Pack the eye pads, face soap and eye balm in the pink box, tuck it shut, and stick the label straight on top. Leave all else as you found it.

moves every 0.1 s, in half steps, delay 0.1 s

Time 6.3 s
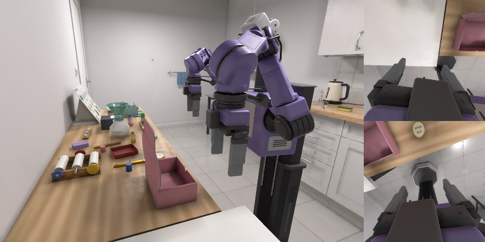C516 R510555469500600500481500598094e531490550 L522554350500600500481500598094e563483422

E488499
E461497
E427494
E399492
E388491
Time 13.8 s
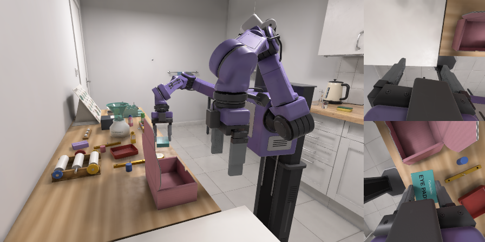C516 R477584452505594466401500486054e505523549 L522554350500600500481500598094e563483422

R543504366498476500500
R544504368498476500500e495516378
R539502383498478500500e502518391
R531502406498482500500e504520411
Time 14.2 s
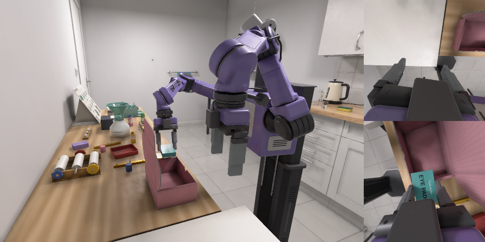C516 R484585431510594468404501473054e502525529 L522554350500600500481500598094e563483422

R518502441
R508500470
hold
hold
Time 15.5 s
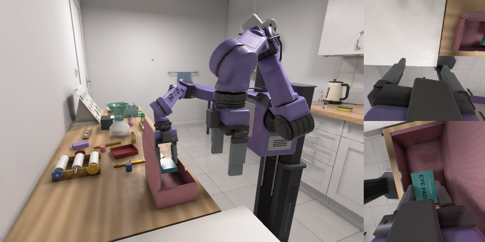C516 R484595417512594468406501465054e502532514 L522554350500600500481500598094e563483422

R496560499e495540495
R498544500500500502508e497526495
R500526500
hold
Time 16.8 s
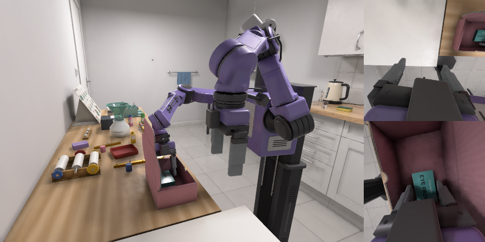C516 R482603416512594468406500465062e502537513 L522554350500600500481500598094e563483422

R533372511e511436524
R533370511e515434521
R522366510e519436512
R513364505e521440502
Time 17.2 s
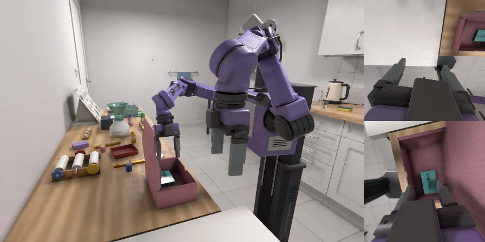C516 R486584418512594468406500465062e503527516 L522554350500600500481500598094e563483422

R506362501e523448493
R502362500
R502362500
R502366500
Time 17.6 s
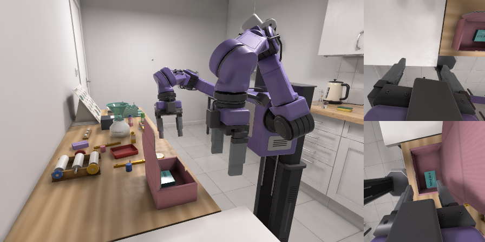C516 R488563419512594468406500465062e507518516 L522554350500600500481500598094e563483422

R500382500
R502404500
R500438500
hold
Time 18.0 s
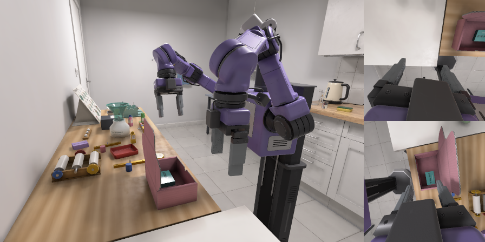C516 R488543419512594468406500465062e512510512 L522554350500600500481500598094e563483422

hold
hold
hold
hold
Le514492489
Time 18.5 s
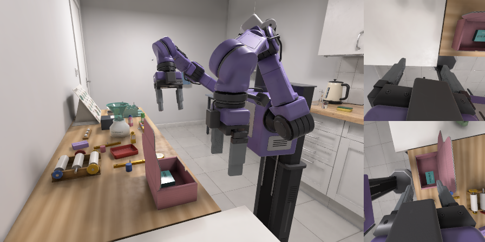C516 R488539419512594468406500465062e513509511 L522554350500600500481500598094e563483422

Le528486480
Le533482475
hold
hold
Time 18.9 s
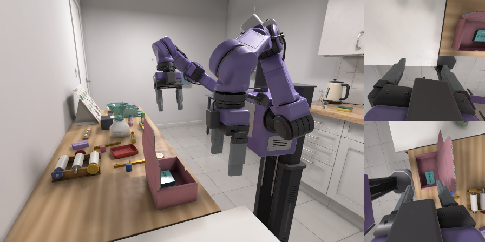C516 R488539419512594468406500465062e513509511 L522554350500600500481500598094e566482419

hold
hold
B502500500
B509500502
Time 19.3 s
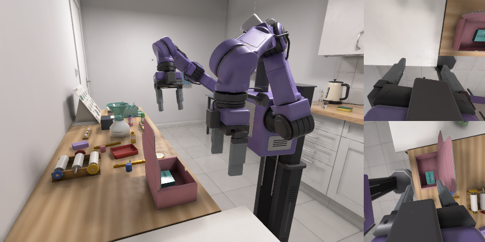C516 R488539418512594468406500465062e513509511 L522554350500600500481500598094e568481418

B522500505
B536500509
B549501512
B559501515
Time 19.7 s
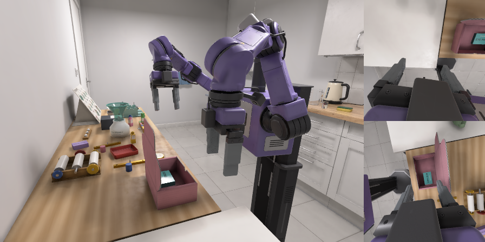C516 R483539416512594468407499464062e505509509 L518553348499600500480500598094e561481417

R496502499 B565501516
B567501515
B566501515
B562501514
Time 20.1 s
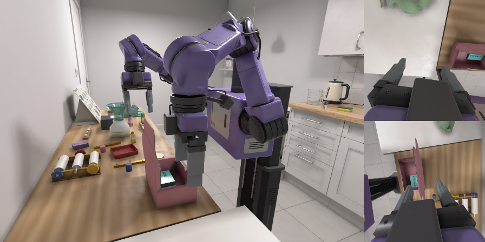C516 R460539406514594469408500460062e480509500 L498554339500600500476500597094e540481410

B554501512
B543500510
B530500507
B516500504
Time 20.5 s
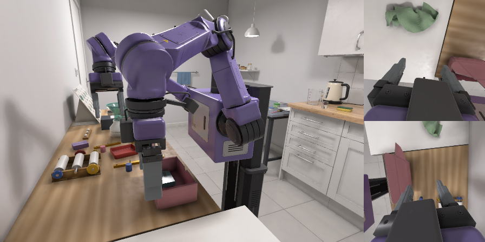C516 R440540396515594469410501457062e457509491 L480554331501600500472500596094e520481403

hold
hold
hold
hold
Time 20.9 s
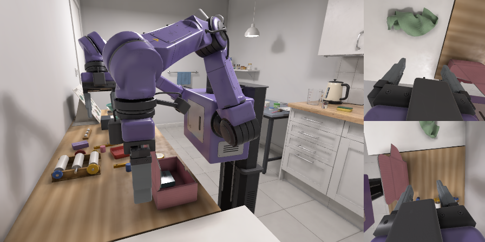C516 R438539394515594469410500456062e453509489 L478554329500600500472500596094e517481402

hold
hold
hold
hold
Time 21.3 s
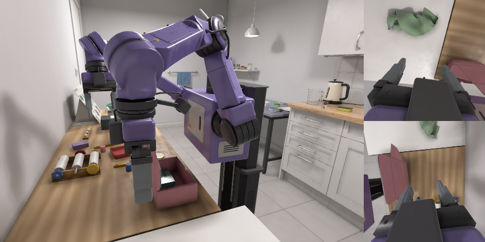C516 R437539394515594469410500456062e453509489 L478554329500600500472500596094e517481402

R479512531502512500500
R457526561502522500500
R432540592504534500500
R424546609504540500503e470502608
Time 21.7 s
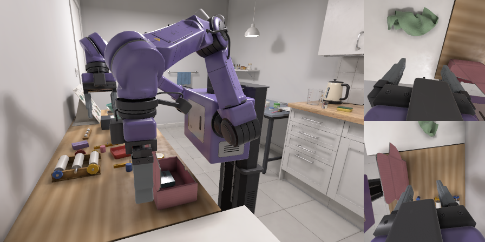C516 R435541397514594469408500460062e452509492 L478554329500600500472500596094e517481402

R418548616506542497500e474508608
R421550618506542497500e480512605
R418550616506542497500e487512600
R418552616506542499500e495512595
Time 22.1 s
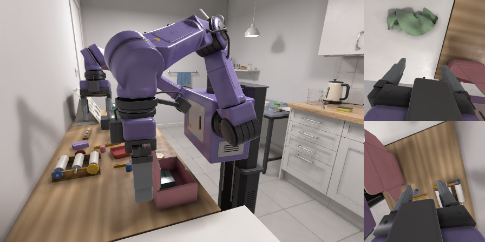C516 R423548415507595469402502482065e448509509 L478554330500600500472500596094e517481402

R419550618506544499500e498514589
R419550618506544499503e501516582
R419550618506544499500e503518576
R419550618506542499500e504520570
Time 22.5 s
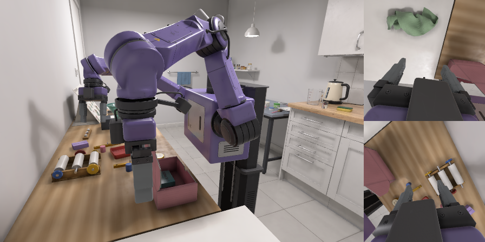C516 R410556433501596471400502505068e447511524 L478554329500600500472500596094e517481402

R419550618506542499500e505520566
R419550618506542497500e507522560
R419550618506544497500e506522554
R419550618506544499500e505522548
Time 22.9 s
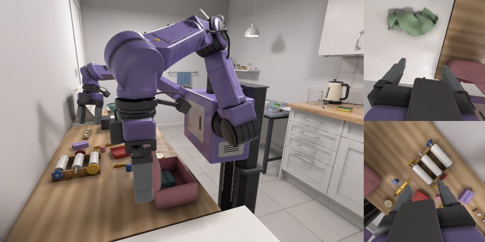C516 R397564451495596474404503528068e448515535 L478554329500600500472500596094e517481402

R419550618506544499500e505524542
R419550618506542499503e504524536
R419550618506542499500e503524530
R419550620506542499500e501524524
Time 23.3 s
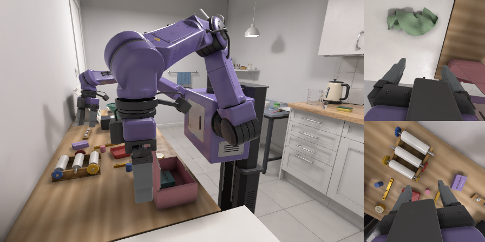C516 R384572470490597478413503550071e448519542 L478554329500600500472500596094e517481402

R421550620506544499500e498524518
R422550615506542499500e495526511
R431544604506538499500e492524505
R443534585504532500500
